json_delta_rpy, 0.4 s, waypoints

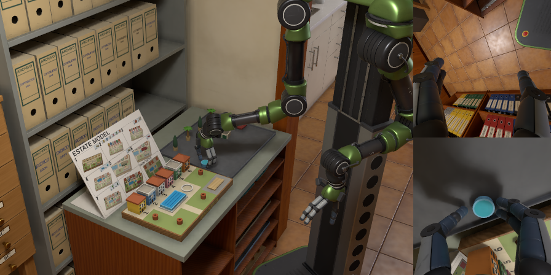R 320 -456 808, -1 0 -100, -14 99 0, 51, tips 0 -35 145, 12 33 146, -12 33 147. L 235 216 923, 43 0 -90, -90 1 -43, 126, tips 0 75 145, 12 -74 147, -12 -74 147. Base. Camera 1261 1211 2095, -42 -74 -52, -87 49 0

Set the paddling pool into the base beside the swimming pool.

{"right": {"position": {"x": -0.2, "y": 0.0, "z": -0.1}, "rotation": {"roll": -0.3, "pitch": -0.5, "yaw": 0.5}, "grip": 0.21, "thumb": {"thumb_x": 0.0, "thumb_y": 12.0, "thumb_z": 0.0}, "index": {"index_x": 0.0, "index_y": -12.0, "index_z": 0.0}, "middle": {"middle_x": 0.0, "middle_y": -12.0, "middle_z": 0.0}}, "left": {"position": {"x": 0.3, "y": 0.0, "z": -0.1}}, "base": {"forward": 0.2, "left": 0.1, "turn_left": 0.0}}
